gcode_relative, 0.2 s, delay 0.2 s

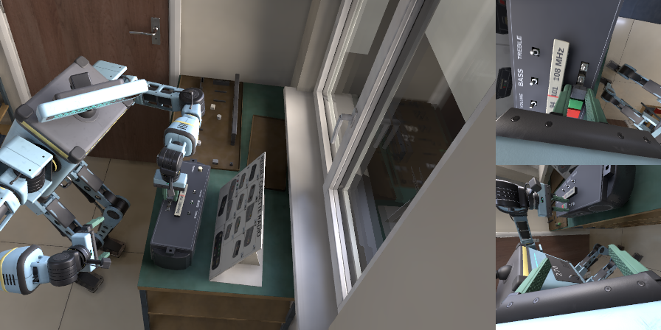R 394 -327 232, -5 85 -52, 37 -47 -80, 108. L 472 -25 131, 0 0 -100, -96 -26 0, 28. Base. Camera 939 -900 1461, -15 65 -75, 92 36 13

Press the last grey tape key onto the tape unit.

T2 G91 G1 X0.4 Y0.8 Z5.2 A0.0 B0.0 C0.0 S38.5
